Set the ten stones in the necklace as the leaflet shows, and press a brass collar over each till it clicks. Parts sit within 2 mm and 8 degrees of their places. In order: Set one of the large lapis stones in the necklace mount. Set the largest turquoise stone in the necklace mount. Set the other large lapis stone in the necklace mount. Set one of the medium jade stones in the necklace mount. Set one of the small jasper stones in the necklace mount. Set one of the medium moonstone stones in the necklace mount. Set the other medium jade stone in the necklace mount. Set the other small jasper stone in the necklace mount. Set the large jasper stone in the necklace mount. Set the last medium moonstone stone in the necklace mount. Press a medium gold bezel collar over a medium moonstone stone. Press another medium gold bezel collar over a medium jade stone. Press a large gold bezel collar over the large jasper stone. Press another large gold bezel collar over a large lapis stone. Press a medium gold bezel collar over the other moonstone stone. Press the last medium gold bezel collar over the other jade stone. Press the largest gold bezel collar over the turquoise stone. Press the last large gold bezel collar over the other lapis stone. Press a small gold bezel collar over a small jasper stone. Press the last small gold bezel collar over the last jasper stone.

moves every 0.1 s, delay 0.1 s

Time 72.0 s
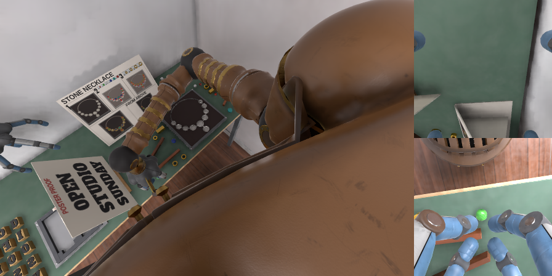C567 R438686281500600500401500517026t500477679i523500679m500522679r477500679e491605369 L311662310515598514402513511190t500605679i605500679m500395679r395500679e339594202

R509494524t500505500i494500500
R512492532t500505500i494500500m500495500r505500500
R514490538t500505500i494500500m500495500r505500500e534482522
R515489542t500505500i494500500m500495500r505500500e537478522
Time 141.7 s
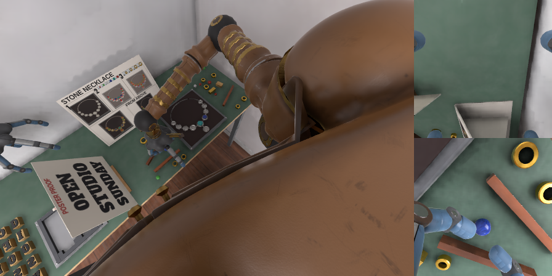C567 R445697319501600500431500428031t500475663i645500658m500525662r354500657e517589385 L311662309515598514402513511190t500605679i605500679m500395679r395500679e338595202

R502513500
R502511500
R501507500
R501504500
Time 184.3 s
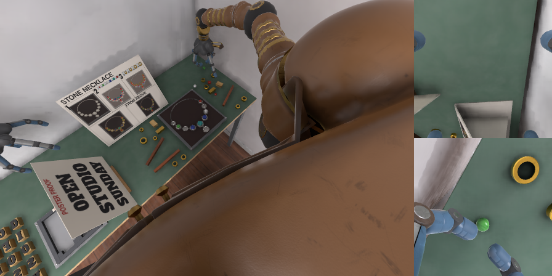C567 R497694470500600499415499448025t500477663i644500660m500522662r358500661e547581388 L311662309515598514401513511190t500605679i605500679m500395679r395500679e338595201

hold
R500505499
R500511499
R500514499
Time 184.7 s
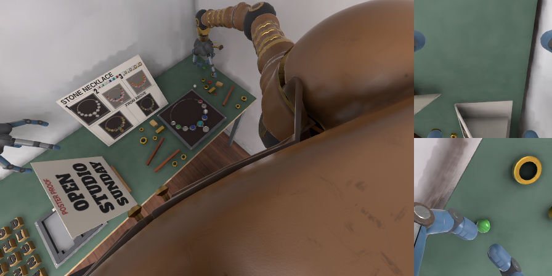C567 R497696471500600499415499448025t500477663i644500660m500522662r358500661e547582388 L311662309515598514401513511190t500605679i605500679m500395679r395500679e338595201

R501514499
R502514498
R501510498
R500507498
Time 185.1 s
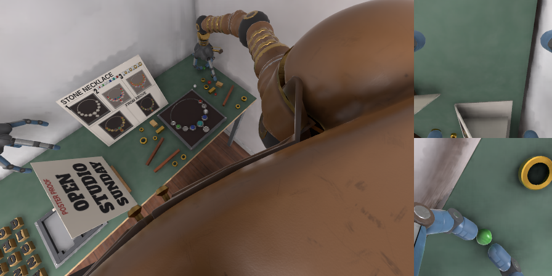C567 R497702471500600499415499448025t500477663i644500660m500522662r358500661e544587387 L311662309515598514401513511190t500605679i605500679m500395679r395500679e338595201

R500504499
hold
hold
R501501498t500502501i502500498m499498501
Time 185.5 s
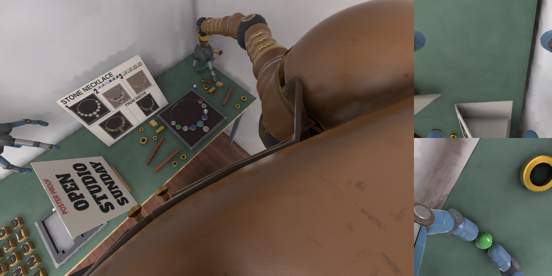C567 R497704471500600500415500448025t500478662i644500660m500522662r358500661e542589387 L311662309515598514401513511190t500605679i605500679m500395679r395500679e338595201

Rt500504501m499496501
hold
Rt500504501m500496501
Rt500499500m500500501
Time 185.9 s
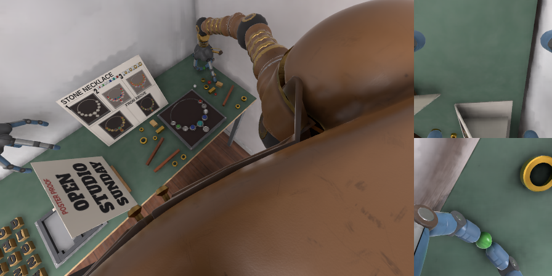C567 R497704471500600500415500448017t500482663i643500661m500518663r358500661e543589387 L311662309515598514401513511190t500605679i605500679m500395679r395500679e338595201

Rt500501499i502500498m500498498r497500497
Rt500502498i498500502m500496497r501500501
Ri495500504r504500504
Ri494500505r506500505
Ri493500505r507500505
hold
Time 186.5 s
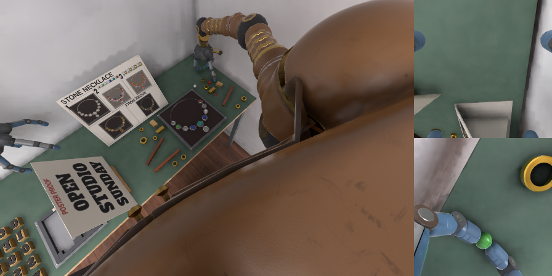C567 R497704471500600500415500448015t500482662i640500663m500517662r360500663e543589387 L311662309515598514401513511190t500605679i605500679m500395679r395500679e338595201

R501500498t500503498m500495497r506500505
R501493498t500506496i492500506m500491494r508500506
R501483498t500508495m500489492
R501472496i492500505m500489492r507500505e508481504
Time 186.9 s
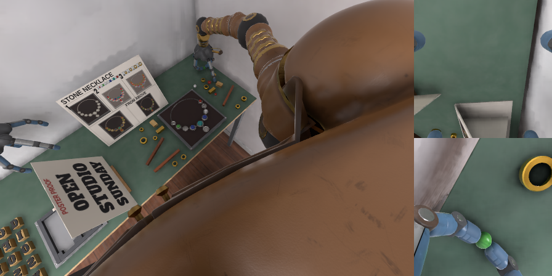C567 R497703471500600500415500448015t500483662i635500666m500517661r364500666e544588387 L311662309515598514401513511190t500605679i605500679m500395679r395500679e338595201

R501466491i495500503m500488492r505500503e512473505
R501469480i495500503r504500503
R502476467t500508495i494500503r504500502
R502483457e529475499
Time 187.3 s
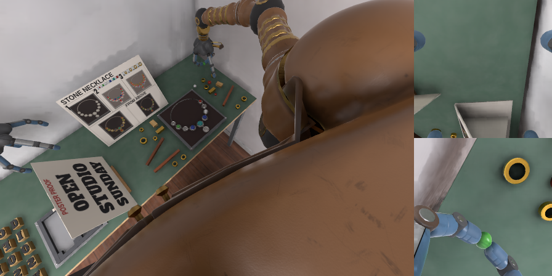C567 R497690466500600500415500448014t500483662i627500672m500517662r372500671e554576389 L311662309515598514402513511190t500605679i605500679m500395679r395500679e338595201

R503488450i496500502r501500500e528475497
R503493446499500500500i495500502r503500502e525479496 Le500501505
R503496445r505500503e521483495 Le500500505
R503497445i496500502r504500502e518485495
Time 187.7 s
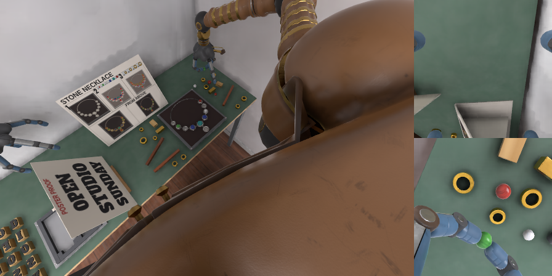C567 R498685445500600501415501448014t500484662i621500675m500517662r375500673e569562387 L311661309515598514402513511190t500605679i605500679m500395679r395500679e338595201

R503497445i497500501r501500500e515485495
R503498445r501500500e511487496
R502499445r503500501e508492497
R501502445e504493498
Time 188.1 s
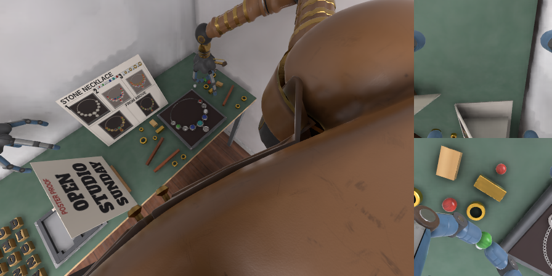C567 R498684421500600501415501448014t500484662i616500677m500517662r379500675e577554384 L311661309515598514402514511190t500605679i605500679m500395679r395500679e338595201

R499506445r504500502
R498508449
R497510454
R497509465
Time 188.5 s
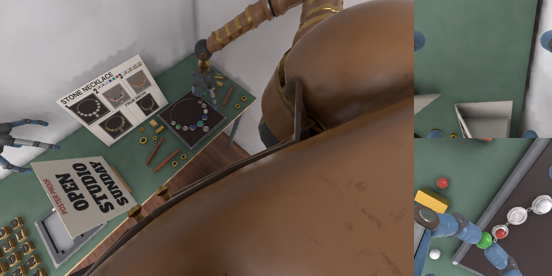C567 R498686398500600501415500448014t500484662i615500677m500517662r383500677e579551383 L311661309515598514402513511190t500605679i605500679m500395679r395500679e338595202

R498507477
R500504488
hold
hold
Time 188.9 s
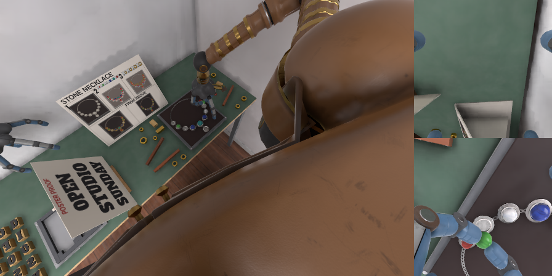C567 R497689387500600500415500448014t500484662i615500677m500517662r384500677e579554384 L311661309515598514401513511190t500605679i605500679m500395679r395500679e338595202

R500501499
R500504499t500506496m500491494r501500500e495503502
R501506500t500504497m500493496e495504502
R501505500t500503498m500495497e494505502
